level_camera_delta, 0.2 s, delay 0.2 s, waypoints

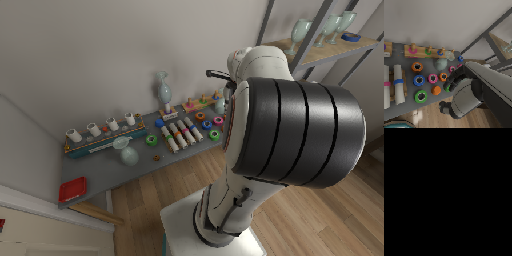R 184 515 570, -2 98 -18, 32 18 93, 43, tips 22 33 176, 33 98 178, 9 97 178, -14 57 93, -30 55 84. Base. Camera 763, 0 76 65, 100 0 0

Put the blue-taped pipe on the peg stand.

R440530530495524499496t499501501i500500500m500501501r499500500l500500500
